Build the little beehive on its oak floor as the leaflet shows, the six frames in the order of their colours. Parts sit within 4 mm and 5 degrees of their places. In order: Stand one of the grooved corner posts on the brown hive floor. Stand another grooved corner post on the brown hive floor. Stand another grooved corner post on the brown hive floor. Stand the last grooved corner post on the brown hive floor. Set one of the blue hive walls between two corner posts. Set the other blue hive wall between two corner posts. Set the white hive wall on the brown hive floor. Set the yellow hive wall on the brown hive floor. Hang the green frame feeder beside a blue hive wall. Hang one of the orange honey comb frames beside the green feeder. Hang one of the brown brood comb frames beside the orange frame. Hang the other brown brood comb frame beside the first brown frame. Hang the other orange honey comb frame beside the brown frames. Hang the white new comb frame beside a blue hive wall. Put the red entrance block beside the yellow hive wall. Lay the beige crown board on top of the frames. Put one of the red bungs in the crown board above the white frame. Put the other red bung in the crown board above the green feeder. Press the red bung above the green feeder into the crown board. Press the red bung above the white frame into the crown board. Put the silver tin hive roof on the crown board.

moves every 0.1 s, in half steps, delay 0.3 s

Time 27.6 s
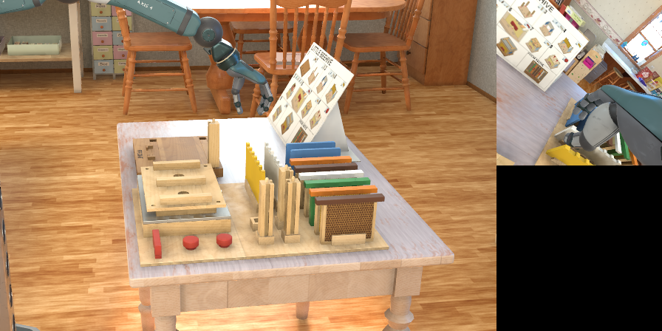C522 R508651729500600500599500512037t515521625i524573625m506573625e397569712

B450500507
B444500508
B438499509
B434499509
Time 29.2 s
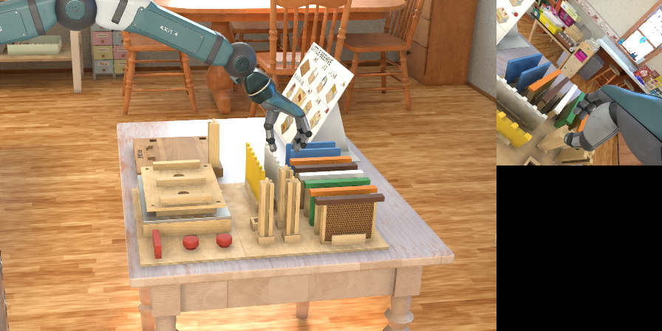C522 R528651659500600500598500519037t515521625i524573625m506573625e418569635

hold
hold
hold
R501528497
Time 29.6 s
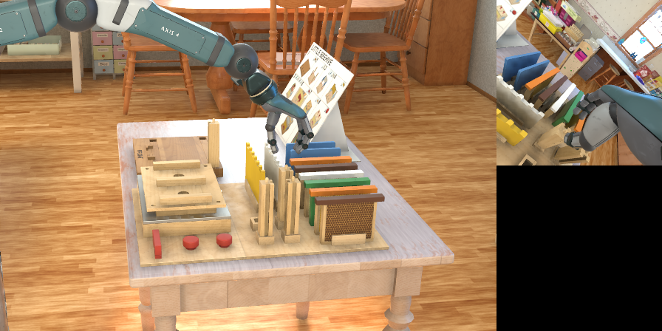C522 R529651658500600500598500520037t515521625i524573625m506573625e419569632

R500554496
R501562494
R501552494
R499540498
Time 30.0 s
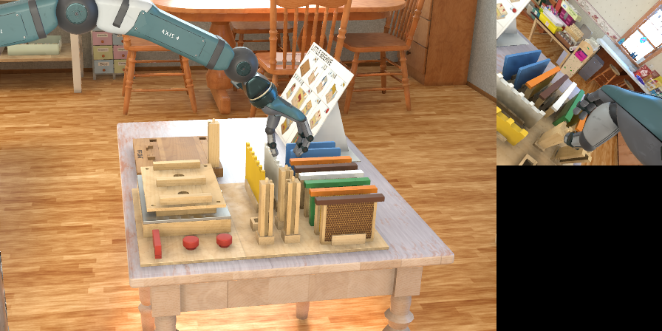C522 R529655658500600500598500520037t515521625i524573625m506573625e419571632

R500530500
R500518500
hold
hold
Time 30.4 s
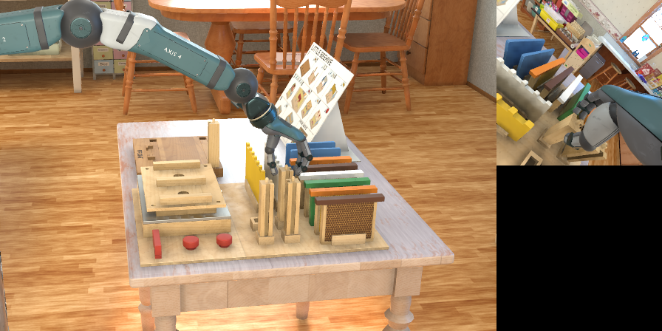C522 R529665657500600500598500520037t515521625i524573625m506573625e421578632

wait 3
Rt501507500i500496500m500495500
hold
Ri500496500m500495500
Rt500505500i500496500m500495500
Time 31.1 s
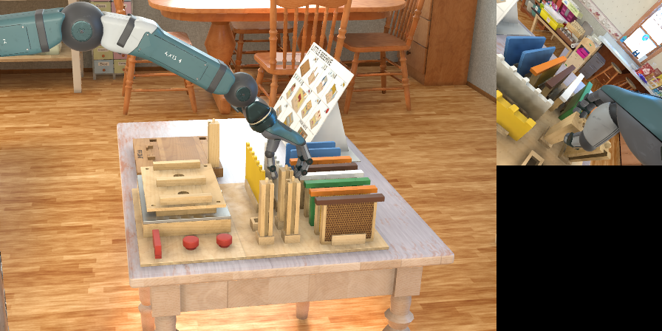C522 R529666657500600500598500520037t515521625i524573625m506573625e421579632

Rt500505500i500496500m500495500
Rt499500500i500495500m500501500
Rt500507498i499498500m500497499
Rt501515495i499495498m500494497
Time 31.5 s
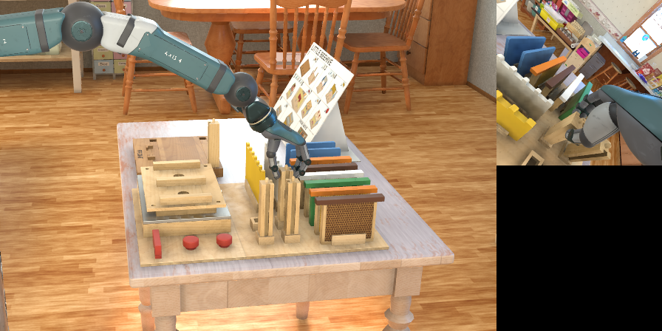C522 R529666657500600500598500520026t515527625i524568625m506567625e421579632

Rt503522493i499493497m500490496
Rt502519494i499491497
Rt502519494m499490496
hold
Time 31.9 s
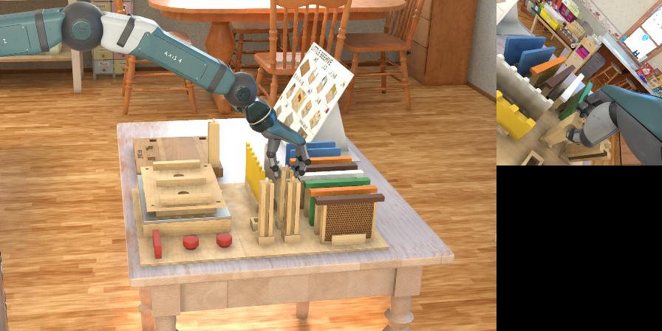C522 R529666657500600500598500520023t515529624i524567625m506567625e421579632

R500488500
R500466500
R500442500
R500422500
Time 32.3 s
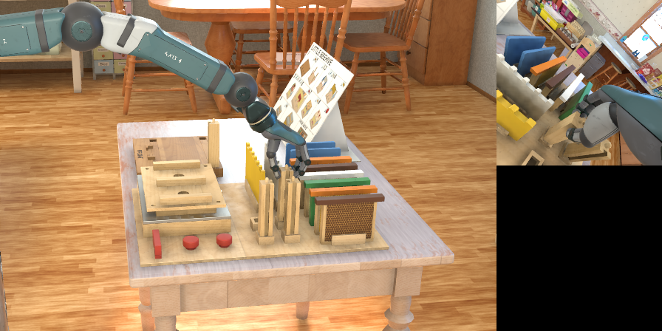C522 R529666657500600500598500520023t516529624i524567625m506567625e421579632

R500406500
R500396500
R499390498
R497390499
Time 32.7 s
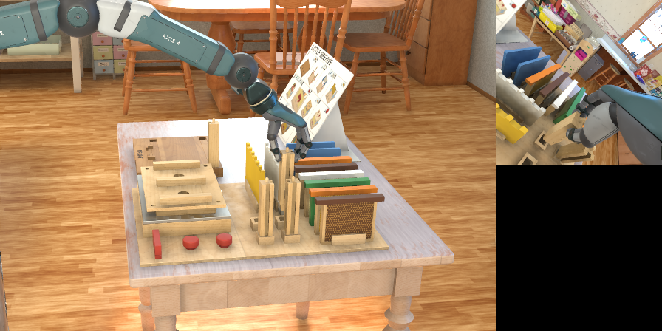C522 R529653657500600500598500520023t516529624i524567625m506567625e420572632

R484402489
R459420474500504500500
R434448457501506502500
R416476447501506502500
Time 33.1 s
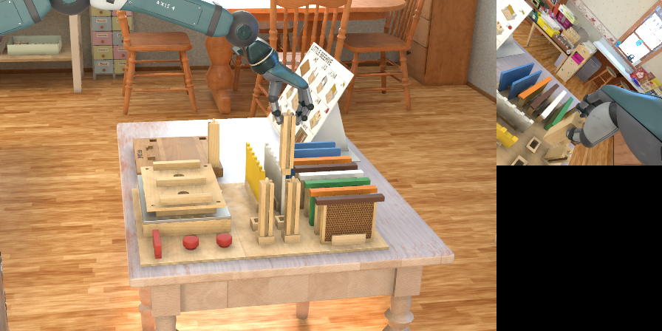C522 R529631657501600500598500520023t516529624i524567625m506567625e416561631

R408498442498506501500
R405506444498506501500
R404506447499506503500
R403506448499506503500
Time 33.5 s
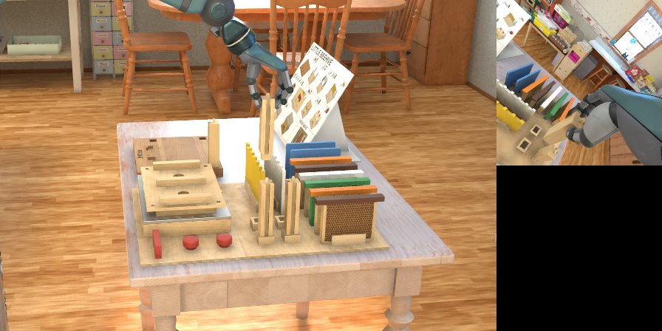C522 R514622647501600500599499516023t516529624i524567625m506567625e406541627

R423504461499506503500
R463502479
R493502493
hold
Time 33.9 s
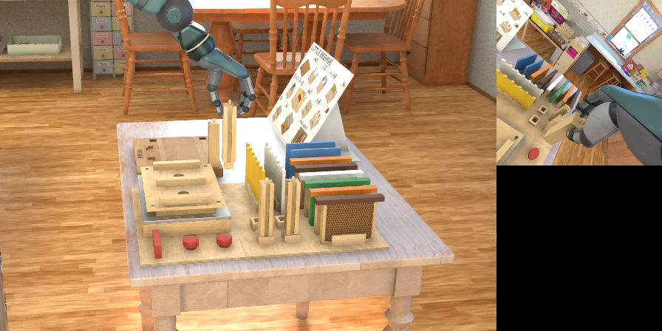C522 R494623637500600500599500511023t516529624i524567625m506567625e392526622

hold
B502500500
B507500501
B514500501
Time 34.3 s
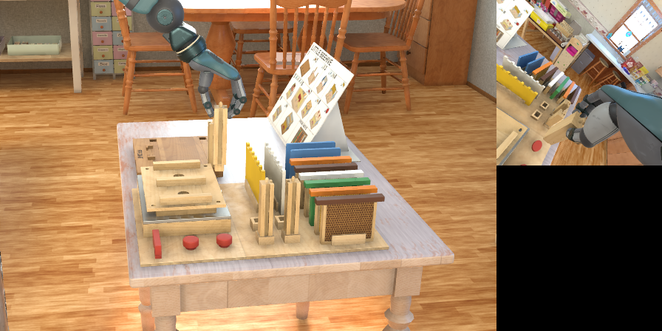C522 R491623635499600500599501510023t516529624i524567625m506567625e388524621

B521500502
R499498503499500498500 B529500502
B536500503
B542500503
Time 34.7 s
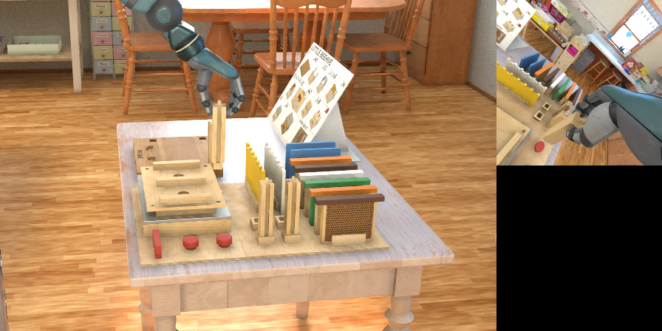C522 R490623639499600500599501511023t516529624i524567625m506567625e388524624

B548500504
R498500501 B554500504
Rt501519494i499490498m500490497 B559500505
B563500505
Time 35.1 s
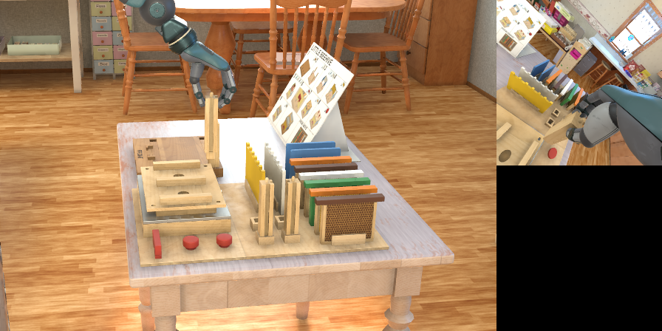C522 R485623655500600500599500512023t516529624i524567625m506567625e383524638

B566500505
B570500505
B572501506
B573501506
